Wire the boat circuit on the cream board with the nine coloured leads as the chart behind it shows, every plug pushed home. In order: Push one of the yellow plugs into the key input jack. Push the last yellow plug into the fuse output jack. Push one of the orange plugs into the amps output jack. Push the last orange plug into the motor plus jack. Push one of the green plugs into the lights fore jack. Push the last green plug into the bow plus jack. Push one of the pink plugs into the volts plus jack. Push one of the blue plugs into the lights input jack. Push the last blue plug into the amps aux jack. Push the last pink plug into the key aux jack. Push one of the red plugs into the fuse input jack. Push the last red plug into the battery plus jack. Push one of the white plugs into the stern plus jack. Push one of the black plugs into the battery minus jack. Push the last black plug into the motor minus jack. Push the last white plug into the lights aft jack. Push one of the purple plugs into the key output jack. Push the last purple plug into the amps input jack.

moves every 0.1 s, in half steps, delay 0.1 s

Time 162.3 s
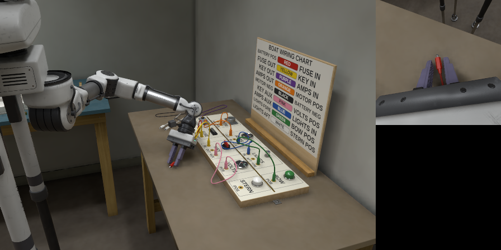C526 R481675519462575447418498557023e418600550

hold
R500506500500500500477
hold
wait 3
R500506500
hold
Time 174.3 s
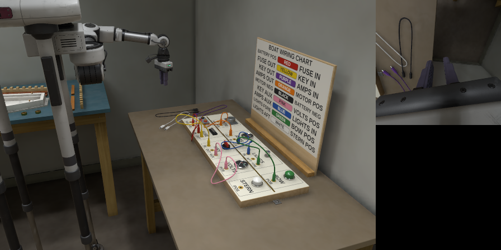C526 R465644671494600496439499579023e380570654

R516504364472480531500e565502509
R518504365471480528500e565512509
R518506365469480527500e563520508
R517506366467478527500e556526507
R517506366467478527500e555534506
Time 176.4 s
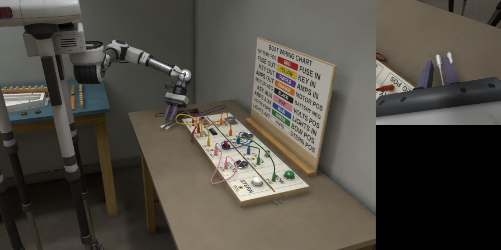C526 R473667604463573443416499554023e411592657

R492532480
R493532483e507510499
R494526490e503508499
R497518496e503510499
R499514497e503508499
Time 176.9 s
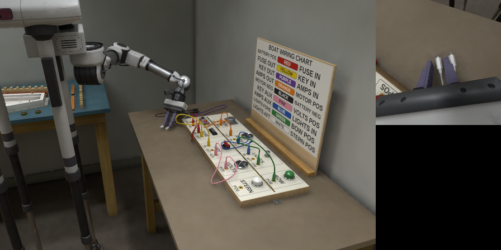C526 R471673601463573443416499554023e411595657

R500514500
R502506501
hold
hold
R502504501500500500477
hold
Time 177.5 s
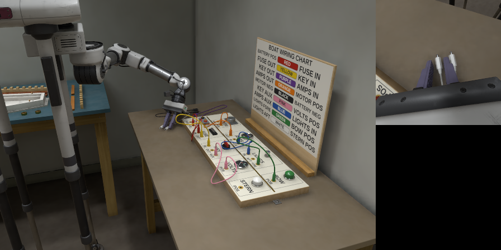C526 R471675601462573443416499554023e412596657

hold
hold
hold
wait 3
R500496496
R501486489
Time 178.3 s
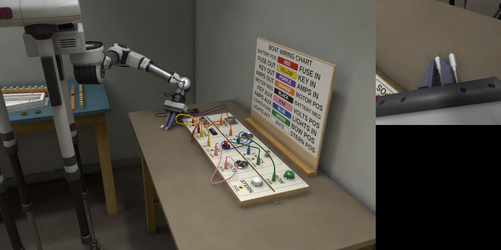C526 R471675601462573443416499554011e412597657

R501470474504500497500
R500460453506500496500
R501468429512502494500
R501484410515502492500e537468493
R501496392517502488500e555468486
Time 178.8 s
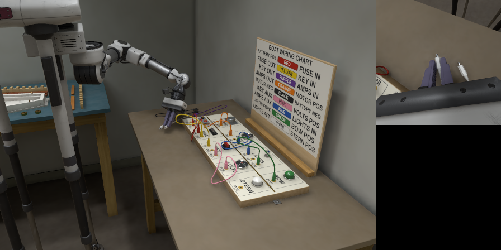C526 R471668590465577448416499555011e413592657

R499498382520504485500
R492500377520504485500
R485498378520502485500
R475498381520502485500
R467498382520502485500
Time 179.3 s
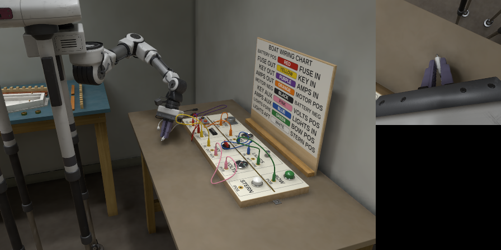C526 R469668561474589463417499556011e431583652

R465498383520504485500
R467498384520504485500
R477496385522502486500e632464377
R492496387522502486500e624470356
R516496388521502484500e609480346
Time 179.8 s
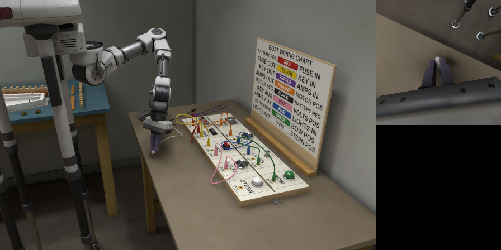C526 R462667532485597482419499559011e462574630

R534494388519502483500e588488345
R548492390521502484500e570490345
R552492392520504485500e551494347
R553494390520504485500e537496349
R553494390519504483500e522496351
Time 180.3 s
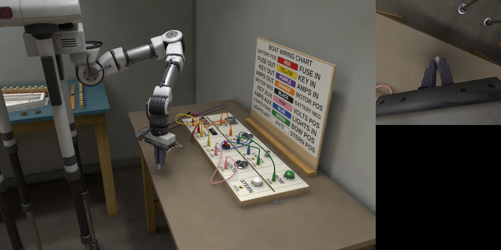C526 R472666504498600500421499561011e483571591

R554492391519502483500e510500350
R554492391519502483500e499504358
R554492391519504483500e489512360
R554494393519504483500e480518362
R555494393519504483500e469522361
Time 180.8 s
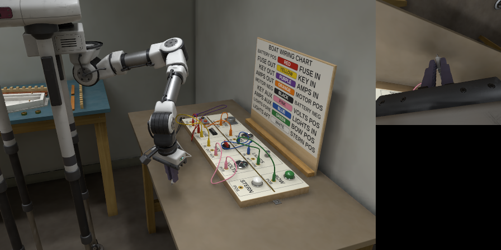C526 R485664477513598518422499563011e485572554

R556494396519504483500
R560494407520504481500
R565492425520504481500
R574488460520504481500
R586484497519504483500e472516451
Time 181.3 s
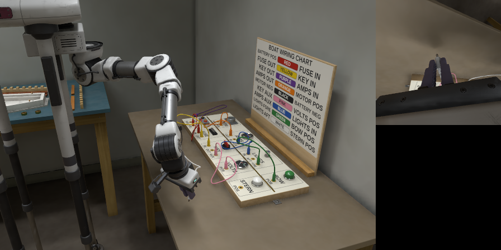C526 R500662454528590534423499564011e476579522

R598480531519504483500e488502483
R603476554520504481500e501496503
R604476565520504481500e509498513
R604476565520504481500e509502513
R597482562519504484500
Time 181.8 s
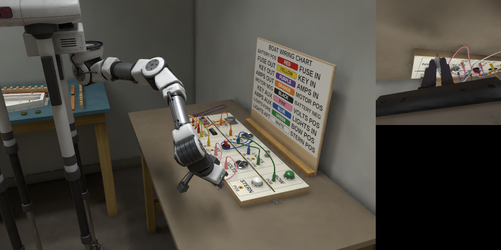C526 R524656464542577547425500567011e473581517

R583488553516502485500
R561510540512502488500e508530506
R541530526509502491500
R521540512
R509530504
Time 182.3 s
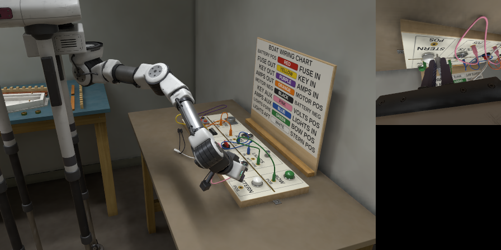C526 R541658474550567555427499568011e475587519

R500518500
hold
hold
hold
R499506497
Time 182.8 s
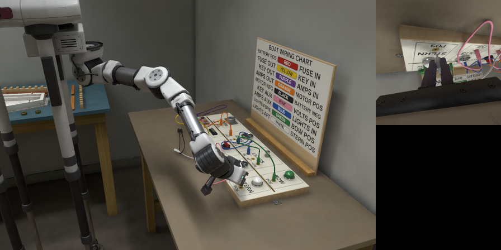C526 R541661474550567554427500568011e475590519

R500512496
R499516497501500498500
R501512498
R498512499500500500500
R498510499
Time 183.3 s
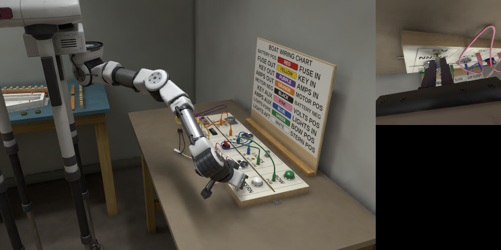C526 R541664474551566555427500568011e474592518

R498514499499500502500
R498518499
R498520499
R498518499
R498518499
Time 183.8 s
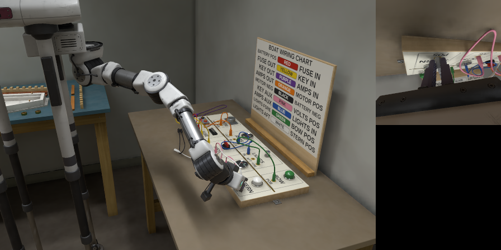C526 R541666474551566555427500568011e473594517

R498518499498500504500
hold
hold
R500510500
R500504500499500502512
R500502500
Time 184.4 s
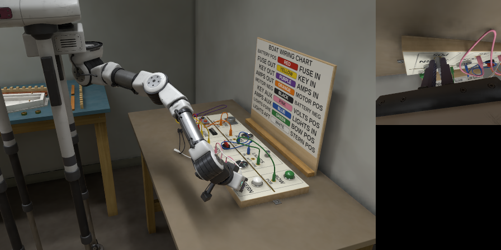C526 R541666474551566555427500568011e473594517

hold
hold
R500498500
R497494496
R493488492
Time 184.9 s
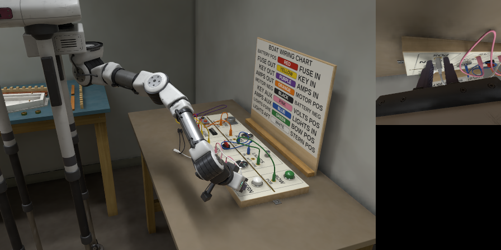C526 R541666474550567555426499568023e473594517

R482476487497504501500
R471466486496508503500
R465456499495516506500
R457452515490524511500
R452448539488536516500
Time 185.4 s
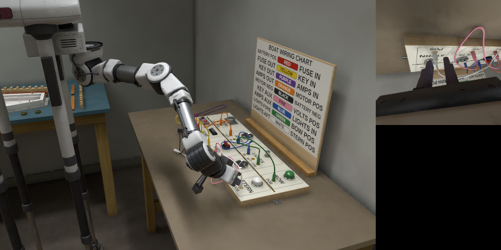C526 R535659472552570549432499573023e476587521

R446448556485544522500e537396642
R445448569486550524500e528414660
R446448576487552527500e523452675
R451450583491552529500e515486682
R459450591492552530500e498490676
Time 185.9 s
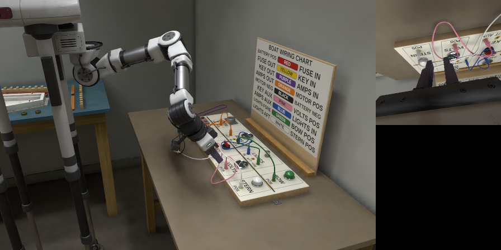C526 R521646487551584519466499594023e484566557

R463454595494552531500e485508675
R466454599496552531500e473516664
R467456602501552531500e461512646
R469458603503554530500e453504626
R470456601506554529500e451500607
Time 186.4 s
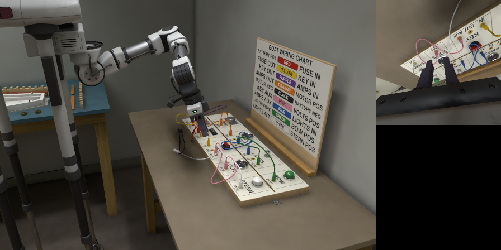C526 R512634511531595498510499599023e480567598

R470456601508554530490e452504592
R470458601510552529500e454500573
R470460601513552528500
R470470599516554527500
R469486598518554527500e471504537
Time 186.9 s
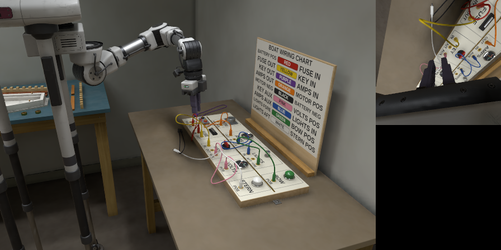C526 R505624536505600498553499585013e468567620

R469512594522554524500e476506531
R468532591523552522500e481510526
R466548586525552521500e484514524
R467556584527552517500e485514522
R467562582527552513500e484512519
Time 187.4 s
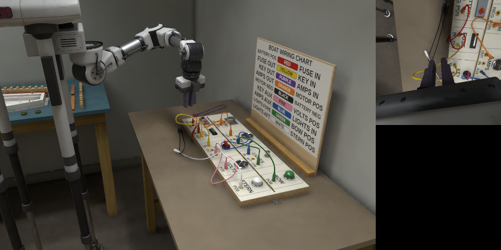C526 R496629559490598519585499552013e462569628

R467562582528552511500e481492516
R466560581529552509500e478468509
R467560579530550508500e479466508
R474562569527544504500
R483564558521538501500
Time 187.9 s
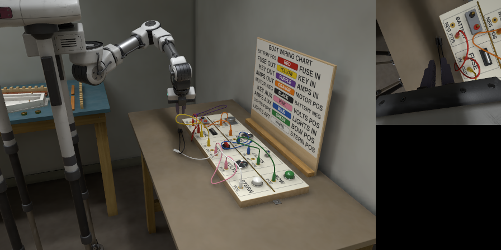C526 R488645579496589546600500510013e457566632

R495568542513526500500
R504570529507514499500
R510566516
R513558511502502501500e515528496
R511540505
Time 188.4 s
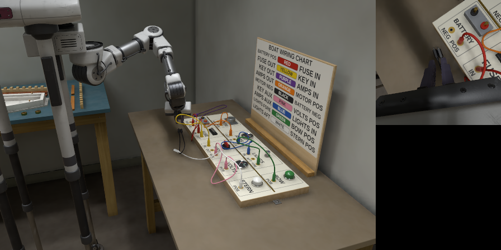C526 R488661587504584554600500493013e457572633

R508526502
hold
R502504501
R500500500
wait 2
R502506501497496501500
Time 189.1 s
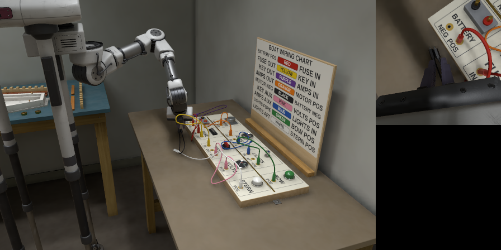C526 R489666588504584554600500493013e459576632

R504514502494494499500
R507524503491492500500
R507528503491492500500
R505526503496494500500
R502520501
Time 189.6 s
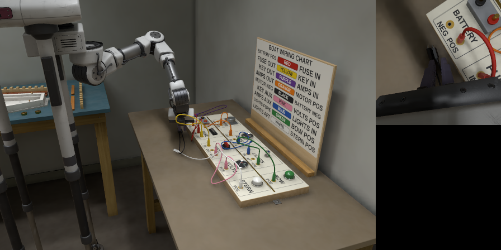C526 R490670588501587550600500498013e458579634

R500516500
R500512500
R500508500
R500506500
R496504500500498500500
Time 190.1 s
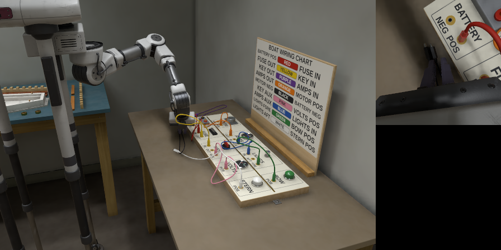C526 R491674588501587549600500499013e459582634

R489504499500494500510
R479504497502490501500
R470502497504486502500
R461502494504482500500
R457504493504480500500e507504495
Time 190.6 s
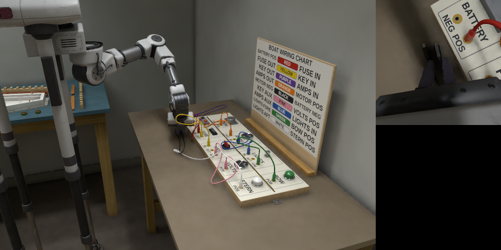C526 R488674588498586551600500505023e459583634

R456504490504480500500e507506495
R459502489505480503500
R462502491505482503500
R469502492504484502500
R480502495502490501500
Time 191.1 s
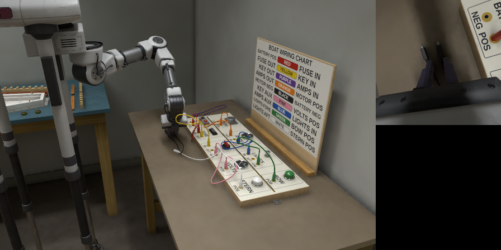C526 R478674586489584553598499521022e461584633

R490502497499494502500
R499502502
R505500503500498500500
R507500503
hold
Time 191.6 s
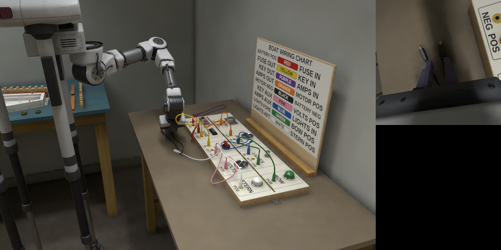C526 R476674585486584553597500526023e461585633

hold
hold
R502500505505500503500
R502498510512500503500
R503498517518502504500e528478469
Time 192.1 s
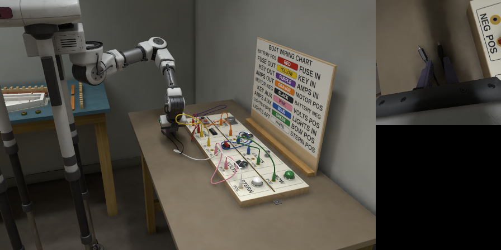C526 R477674586485583554596500526023e461585633

R503498521522502506500e533468458
R501500525518502504500e523470471
R498506523e504490491
R497504516
R497508505500500500500
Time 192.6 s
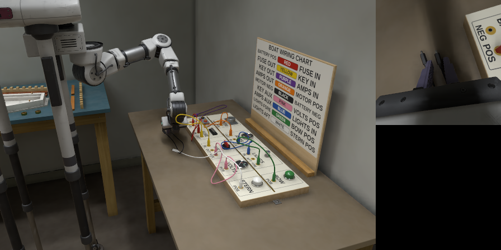C526 R477674591484574565597499525023e466580627

R500506500
hold
hold
R500504500500500500477
hold
hold
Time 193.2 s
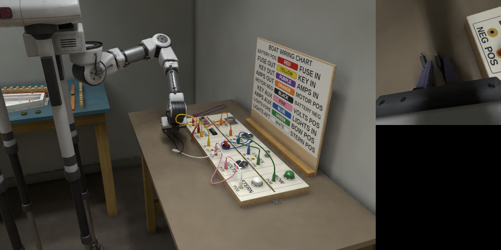C526 R477674592484574566597500525023e466581627

hold
hold
hold
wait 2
R498496504
R497486507498500499500
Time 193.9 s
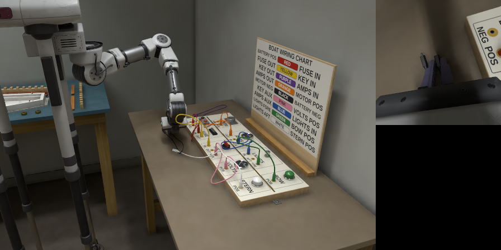C526 R477674592483574566597500525011e466581627

R490470517494498499500
R483460527487494496500
R475462539475490492500
R469472547465486490500
R464482556456484486500e336462592
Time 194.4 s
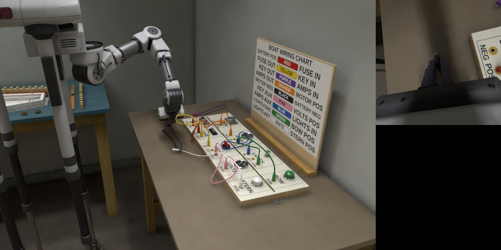C526 R473667598483582555596499529011e455573636

R465486559451482481500e306470587
R475486552449480478500e300486566
R492484540449480478500
R517482526449480476500
R539480512451480472500
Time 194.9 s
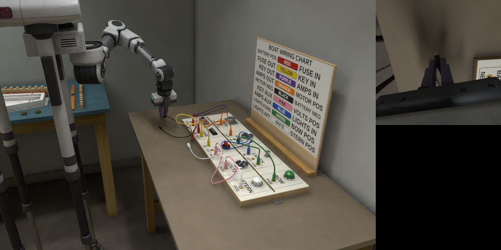C526 R467663610493599514590500545011e410568654

R556480498452480470500
R564480491453480469500e432568507
R570480489453480469500e449574504
R570478489456480468500
R570478489456480466500
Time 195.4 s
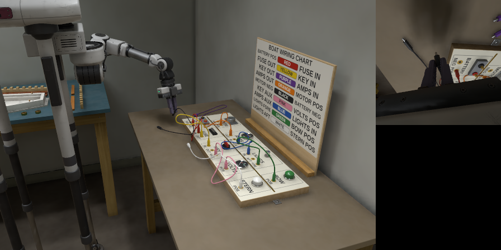C526 R482658609519595474580501559011e388583657

R568480488458480462500
R562484490462480464500e466590488
R555492491468484469500
R541510493477488478500
R527528495485492486500
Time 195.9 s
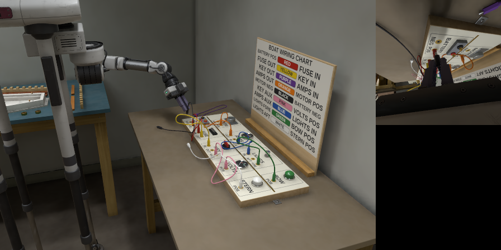C526 R497654606549572451570500571011e380605655

R512534497493496492500
R505528498
R501516498
hold
R498500499
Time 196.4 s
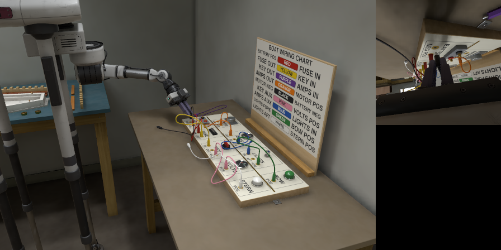C526 R500661605554567449569500573011e379615653

hold
hold
R500506500
R500514500
R500516500
R500514500
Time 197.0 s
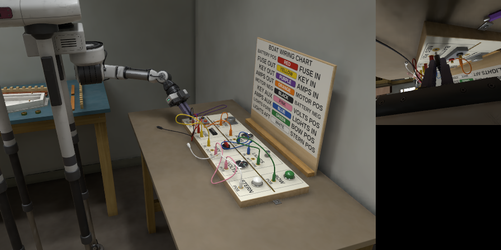C526 R500662605553568449569501573011e379616653

R500510500
R500508500
R498510499
R498516499501500503500
R498520499
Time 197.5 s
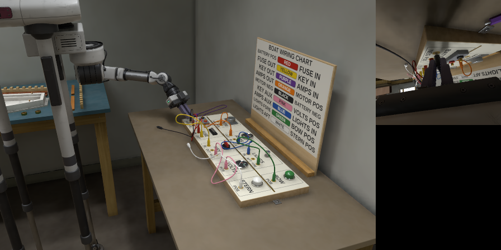C526 R500664605554567449568500573011e379617652

R499518497
Re504498502
R498512499
hold
hold
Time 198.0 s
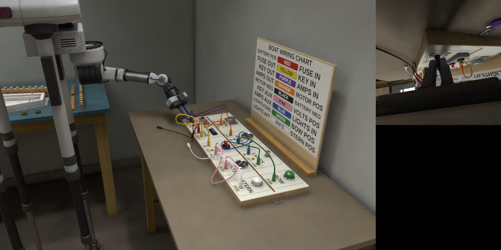C526 R500665605554567449568500573011e379618652

R498506499
R500502500501500503512
hold
hold
hold
hold
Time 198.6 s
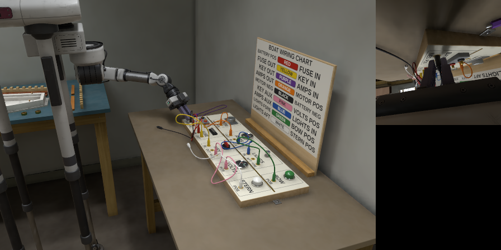C526 R500665605554567449568500573020e379618652

hold
R498498499
R496494503
R491488509
R482478518502500501500
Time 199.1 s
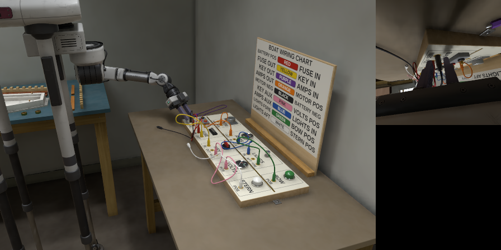C526 R499665606554568449568500573023e379617652

R474468521505500504500e478462505
R473462518514498513500e493432514
R476464513520498523500e518406522
R480466508528498533500e548386525
R482470505536496541500
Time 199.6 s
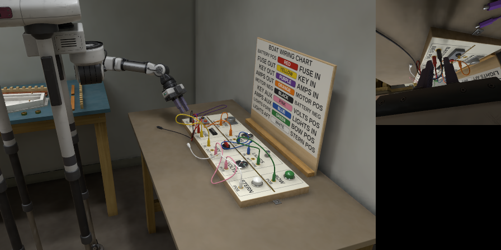C526 R494657610546578458567500574023e377605655

R481474502540496546500
R476482504540496546500
R472492509538496545500e596394488
R467500509538494547500
R463510504539494548500
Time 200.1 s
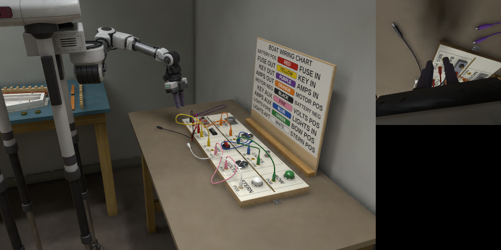C526 R488652612513599490564500576023e398576657

R459516498538496549500e609466477
R456522490538496549500e611498477
R454528480537494549500
R451532472537494549500
R451534468537494549500
